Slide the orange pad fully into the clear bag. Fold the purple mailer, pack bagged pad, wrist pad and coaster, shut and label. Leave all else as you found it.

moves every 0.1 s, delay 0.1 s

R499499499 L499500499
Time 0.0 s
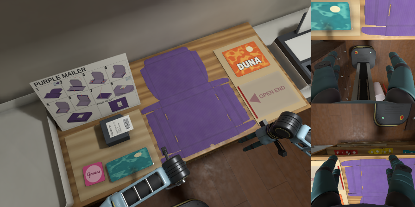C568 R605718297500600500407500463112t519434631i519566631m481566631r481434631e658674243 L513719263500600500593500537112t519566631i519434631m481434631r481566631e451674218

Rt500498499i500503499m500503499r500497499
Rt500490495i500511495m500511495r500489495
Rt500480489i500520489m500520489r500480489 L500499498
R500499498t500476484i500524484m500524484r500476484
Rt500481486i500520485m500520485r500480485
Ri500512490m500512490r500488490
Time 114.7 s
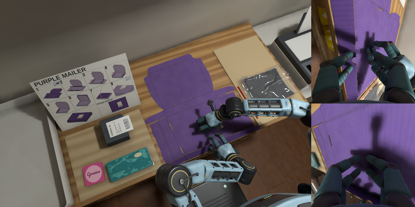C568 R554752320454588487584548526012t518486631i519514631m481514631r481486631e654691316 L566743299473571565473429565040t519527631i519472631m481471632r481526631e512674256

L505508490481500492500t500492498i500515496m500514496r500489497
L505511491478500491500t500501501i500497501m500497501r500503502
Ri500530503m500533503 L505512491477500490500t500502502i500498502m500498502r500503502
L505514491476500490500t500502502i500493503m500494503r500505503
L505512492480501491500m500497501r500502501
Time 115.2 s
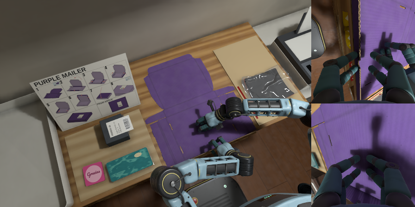C568 R554752320454588486584548526013t518486631i519515631m481515631r481486631e654691316 L568747294482589542466455582028t519524631i519479630m481479630r481521630e507678255

Rm500532504 Li500498500
Ri500529503
hold
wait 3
L501501502
Ri500528504 L501502503
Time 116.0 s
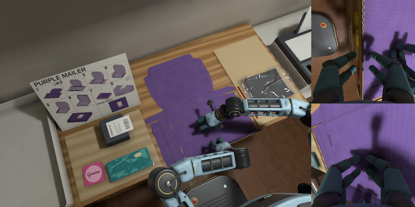C568 R554752320454588486584548526013t518486631i519515631m481514631r481486631e654691316 L569749292489595529464469588030t519523631i519477631m481477631r481523631e504681254

Rm500531504
hold
hold
R503498500 L500500501497500499500t500497500i500502500m500502500r500498500
R504484501t500499500i500529503m500533503r500498500 L500500502494500498500t500494500i500504500m500505500r500495500
R507472506500499502500 L500500502493500497500i500504500
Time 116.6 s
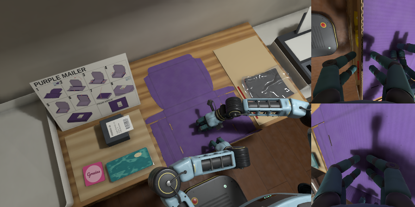C568 R554751320454588486584548526014t518486631i519516632m481516632r481486631e654691316 L569750292489595528464470588029t519522631i519477631m481477631r481522631e504682255

R512465512499499506500t500494500i500522499m500526499r500495500 L501500501494500498500t500494500i500504500m500505500r500495500
R521461524498499513500t500495500i500496499m500500499 Lt500494500i500504500m500505500r500495500
R529463536497499519500t500494499i500503498m500504498r500495499 Lt500494500i500504500m500505500r500495500
R535466546496499523500t500503498i500496499m500497499r500507496 L500500499t500494500i500504500m500505500r500495500
R537469548496499524500t500494500i500502497m500502497r500493500 Lt500494500i500504500m500505500r500495500
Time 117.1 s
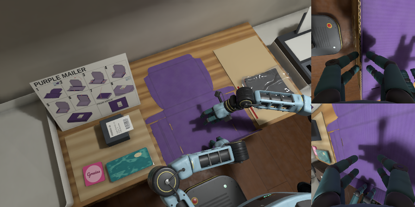C568 R560738328445582484578558526043t518480631i519539633m481543634r481481631e664691315 L569750293491597521463477590013t519513631i519483631m481484631r481515631e504683255

R531475540497499521500t500494501i500494498m500496498 Lt500494500i500504500m500505500r500495500
R523482529498499516500i500491499m500493499 Lt500495500i500504500m500502500r500495500
R512489516i500488500m500490500 Li500504500m500499500r500495500
R505495507500500504500i500489500m500489499 Li500504501r500495500
Ri500495499m500489499 Lt500498499i500501500m500502499r500499499
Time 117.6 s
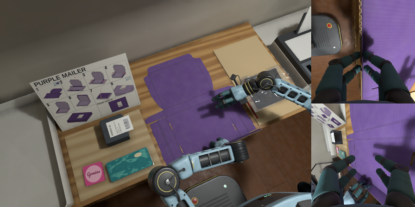C568 R572727343425563480559577524042t518475631i519533631m481539632r481475631e677698312 L569750293491597521463477590001t519506632i519488631m481488631r481508631e504683255

Rt500502499i500497499m500498499r500503499 Lt500490495i500512494m500514494r500489494
Rt500507499i500491498m500493499r500510498 Lt500483490i500523486m500525487r500479486
Rt500499500i500498500m500495500r500499500 Lt500479487i500530481m500530482r500473482
Rt500498501r500497501 Li500528482r500475483
Lm500528483
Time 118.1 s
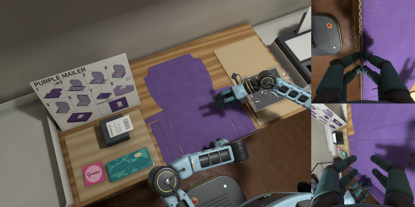C568 R572727344424562480558578524028t518478630i519523630m481528631r481480630e677698312 L569750293491597521464477590000t519503630i519490630m481491630r481504629e504683255

Lr500476484
hold
L499499497
R499500498
L499499497
hold
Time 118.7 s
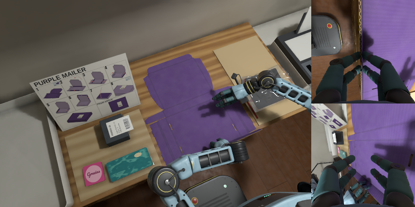C568 R572727344424562480558578524034t518475631i519525631m481526631r481475631e677698312 L569750293491597521464477590000t519503630i519490630m481491630r481504629e504683254

hold
R511501516 L501492496498499499500
R523504532 L502484493496499498500
R532506545 L503478490495500498500
R534508548500501501500 L504477489494500497500
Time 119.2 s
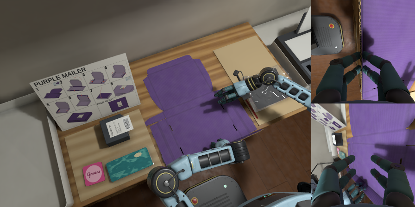C568 R576728350424562480558578524034t518475631i519525631m481526631r481475631e677699312 L569747291492598518463480591000t519503630i519490630m481491630r481504629e503682254

R533509547 L504477488494500498500
R529512544 L505478487494500497500
R519518535 L505479486494500498500
R508524525 L505480485494500497500e502491497
R500530517 L504481486495500498500t500481489i500529482r500476485e501492497
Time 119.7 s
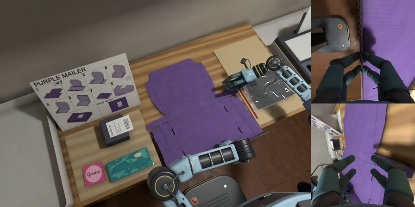C568 R588733369423561480557579523034t518475631i519525631m481526631r481475631e671702314 L572737286496599510463489592000t519503630i519490630m481491630r481504629e503679253

R496532514 L504483487495500498500
R495529511
R495524508 L501494495
R497515504
L500499498
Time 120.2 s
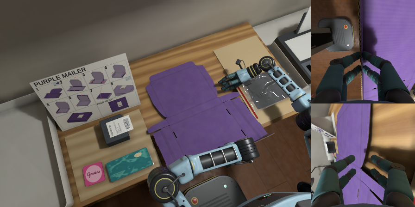C568 R587745375423561480557579523034t518475631i519525631m481526631r481475631e661706315 L573732283498600505462494593000t519503630i519490630m481491630r481504629e503677252

hold
hold
R499499498500500500500
hold
hold
hold
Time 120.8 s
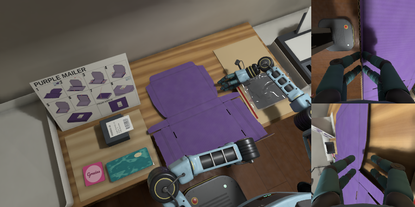C568 R587746375424561481557579523034t518475631i519525631m481526631r481475631e659707315 L573732282498600505462495593000t519503630i519490630m481491630r481504629e503677252

hold
R493503495
R485506492
R477506489
R474504487e492498502
R472501486e492499501 L500502499
R472499487e491498500 L500506499502500501500i500529481
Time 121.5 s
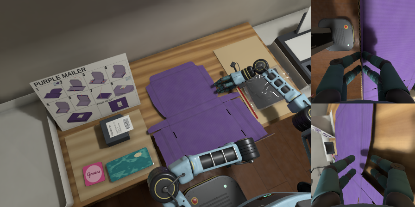C568 R581748373424561480557579523034t518475631i519525631m481526631r481475631e658708315 L573732282498600505462495593000t519503630i519490630m481491630r481504629e503677252

R476499488 L500515498504500502500
R481499490 L500523498506500503500
R489499494 L500528498508500503500t499483490
Ri500499500 L500530498509501503500t499487493i500524487m500521489r500480489
R498499498 L500530498509501503500t500496498i500509496m500507497r500493497
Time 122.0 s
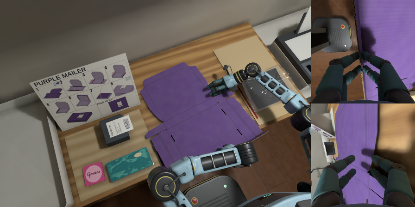C568 R571748369424562481557579523036t518475631i519527631m481526631r481475631e656707316 L573739282495599511462488592000t519502630i519489631m481492630r481505630e504678253

R499499498 L500527498508501503500t500501500i500499500m500499500r500501500
L501518498t500503500i500497500m500497500r500503500
Lt500505500i500495500m500496500r500505500
Lt500519500i500485500m500485500r500516500
Lt500517500r500514500
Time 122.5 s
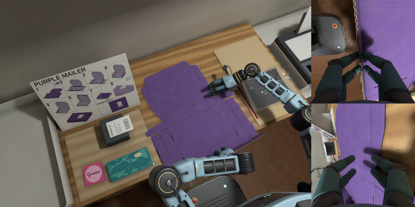C568 R571748369424561481557579523035t518475631i519526631m481526631r481475631e655707316 L573749282491598520463478590003t519506630i519486631m481489631r481508630e505680254

Lt500512500i500493500m500491500
L499500499i500501500m500498500r500504500
Lm500501500
hold
hold
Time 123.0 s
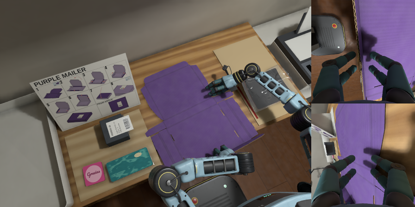C568 R571748369424561481557579523035t518475631i519526631m481526631r481475631e655707316 L573749282492598521463478590029t519522631i519477631m481477631r481522631e505681254

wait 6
L502488494
L504475490
L502465495
L498465503
L497475507
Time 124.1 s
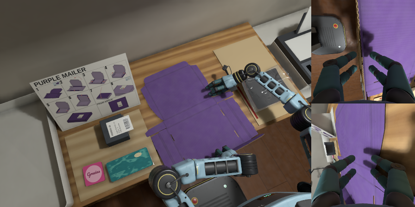C568 R571748369424561481557579523035t518475631i519526631m481526631r481475631e655707316 L574743281492597521463478590028t519522631i519478631m481478631r481522631e505678253

L497487505
hold
hold
hold
L497499520508509502500t500496500i500504500m500504500r500497500
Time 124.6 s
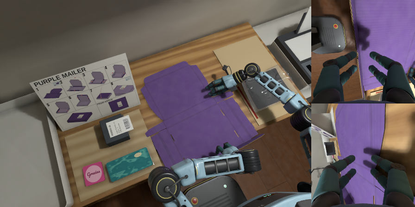C568 R571748369424561481557579523035t518475631i519526631m481526631r481475631e655707316 L573736283492598520463478590028t519522631i519478631m481478631r481522631e504676252

L493500541516518504500t500497500i500507499m500506499r500494499e496500497
L490501556521525505500t500497500i500504500m500504500r500497500
L490504559523527505500t500496500i500505500m500504500r500496500
L491515557519527503500m500503501r500497501
L492526551514526501500t500496501m500503501r500497501
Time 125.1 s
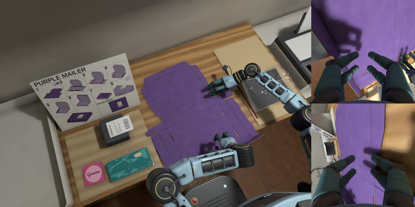C568 R571748369424561481557579523035t518475631i519526631m481526631r481475631e655707316 L571737299495591541486459590019t519518631i519483631m481483631r481518630e502677251

L494533538509520500500t500496499i500507498m500507498r500494498
L496534524506514500500t500490496i500517493m500516493r500484493
L498529511t500499500i500500501m500501500r500499500
L499523503i500495502m500496502r500504502e499511502
L500515500e501505502
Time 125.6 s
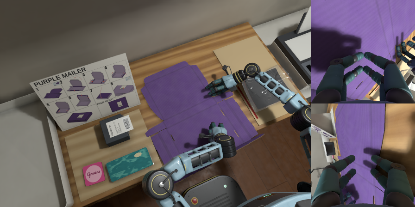C568 R571749369424561481557579523035t518475631i519526631m481526631r481475631e655707316 L569749315506585552511448585000t519510629i519494628m481493628r481507628e499686252

Lt500502501
L500502499
Li500497501m500497501
Li500496501m500496501
hold
L500503499i500495502m500495502
L500505499
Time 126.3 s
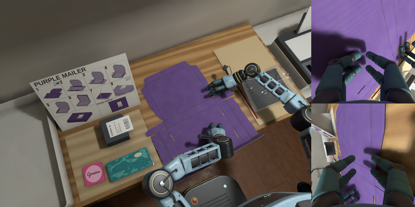C568 R571748369424561481557579523035t518475631i519526631m481526631r481475631e655707316 L569752315507585553511447584009t519514631i519488630m481488630r481514631e499687252

L500508499i500494502m500494502
L500510500
L500510500i500491503m500492503
L500510501m500490504
L500510501i500488505m500488505
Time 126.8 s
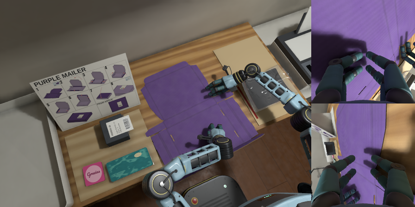C568 R571748368424561481557579524035t518475631i519526631m481526631r481475631e655707316 L569753315507585553511447584005t519514631i519492628m481492628r481514631e499688252

L500510502i500486505m500486505
L500511502i500484506m500484506
Li500482506m500482506
Li500481507m500481507
Li500479507m500479507
Li500477507m500477507
Li500476507m500476507
R498500501500499500500 Li500474507m500474507
R490500500502494501500 L500512502i500473507m500473507
R481498499506489503500 Li500472507m500472507
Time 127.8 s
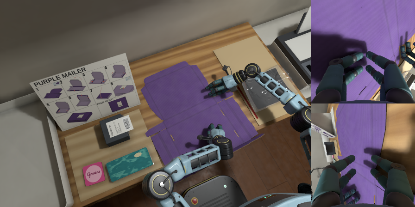C568 R571748368424561481557579524035t518475631i519526631m481526631r481475631e654708316 L569753315507584553511446584005t519514631i519492628m481492628r481514631e499688252

R482491498511485509500 Li500471507m500471507
R489483497515483515500 Li500469507m500469507
R499477495518483520500 Li500468507m500468507
R505474493520484523500 Li500467507m500467507
R509476490521485525500 Li500466507m500466507
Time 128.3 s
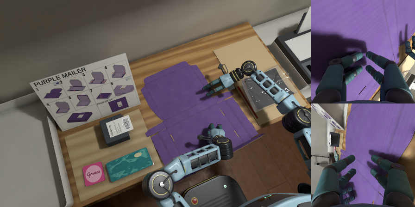C568 R565743367420554474538580547035t518475631i519526631m481526631r481475631e647708315 L569753315507584553511446584006t519514631i519491629m481491629r481514631e499688252

R512479486522486526500 L500513501i500466507m500466507
R514484482523487526500 L500513501i500465506m500465506
R516487479524488526500 L500513501m500465506
R516491476526488523500 L500512501i500465505
R516494475528489519500 Li500464505m500464505
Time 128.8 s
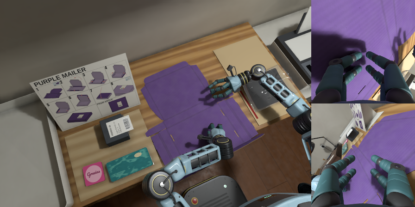C568 R570734360410532471499565576035t518475631i519526631m481526631r481475631e663715314 L569753315507584554511446583007t519514631i519490630m481490630r481514631e499688252

R515497473530489515500 Lm500464505
R515500473531490513500e531506489 Li500465505
R514504473531490511500e529505488 L500513499i500465504m500464504
R513509474530491509500 L500512499
R511515477526492506500 Li500464504
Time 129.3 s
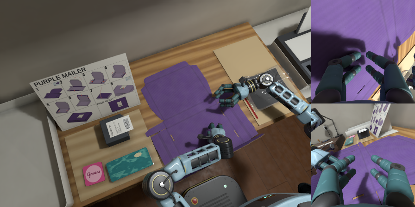C568 R576732349408525470475523594035t518475631i519526631m481526631r481475631e677719309 L569752315507584554511446583009t519514631i519488630m481488630r481514631e499688252

R508520482521493503500 Lm500464504
R504525488514495500500e506510493
R502527493509497497500e500512495
R501524495506498496500e499511496
R501517496503499496500e499510496
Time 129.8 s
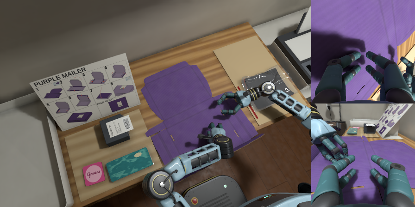C568 R580741342409530470467494594035t518475631i519526631m481526631r481475631e683723305 L569752316507584554511446583011t519514631i519487631m481487631r481514631e499687252

R499506500496502496500
R495496507487505495500
R490487516477508494500
R486483523470510492500
R484483528466512489500
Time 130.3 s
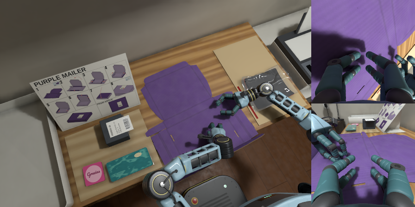C568 R579743344410533470470506595035t518475631i519526631m481526631r481475631e681725305 L569752316507584554511446583011t519514631i519487631m481487631r481514631e499687252

R482485531465514486500
R481490532465515484500 L500512498
R483495532466515483500
R495498529474512485500
R509500526483509489500
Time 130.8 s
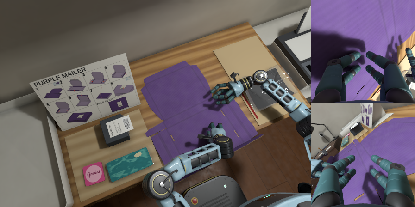C568 R572738356411534470493556583035t518475631i519526631m481526631r481475631e666719312 L569752316507584554511446583011t519514631i519486631m481486631r481514631e499687252

R522500523492505493500
R530500521497503496500
R533500520499501497500
R532499518500501497500
R523499512
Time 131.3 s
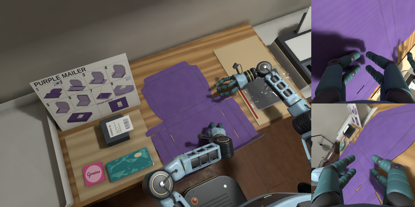C568 R580738366413539471506568573035t518475631i519526631m481526631r481475631e662715314 L569752316507584554511446583011t519514631i519486631m481486631r481514631e499687252

R512500506500500499500
hold
hold
hold
hold
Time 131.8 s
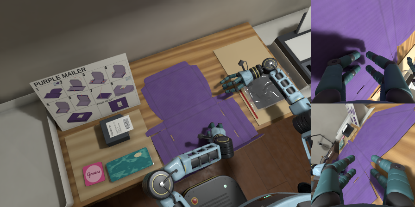C568 R586738370413540471507568573035t518475631i519526631m481526631r481475631e661713314 L569752316507584554511446583011t519514631i519486631m481486631r481514631e499687252

hold
hold
R499500500
hold
hold
R499501500
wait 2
Li500467504
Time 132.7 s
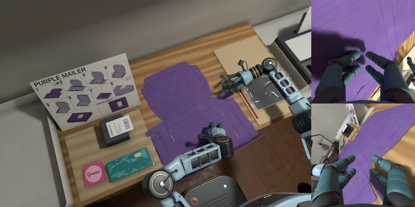C568 R586738370413540471507568573035t518475631i519526631m481526631r481475631e660713314 L569752316507584554511446583011t519514631i519486631m481486631r481514631e499687252

L500506498
L500494498
L500482496
L500474492499499500500m500471502
L502473481498493500500t500503500i500480499m500479499r500502500
L506477466495485499500i500507499m500505499e506481499
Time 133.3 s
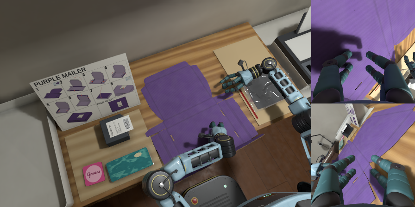C568 R586738370413540471507568573035t518475631i519526631m481526631r481475631e661713314 L569747315507585552511447584036t519514631i519461635m481461635r481514631e499685251

L510483451493478499500t500499498i500491497m500491497r500496498e511480503
L511488443491473499500t500503500i500489496m500490496r500503500e514482506
L511489440491472499500t500505501i500498497m500499497r500505501e516482507
L510490439491471499500t500505501r500506501
L508494445491474499500t500503500i500509499m500510499r500505500
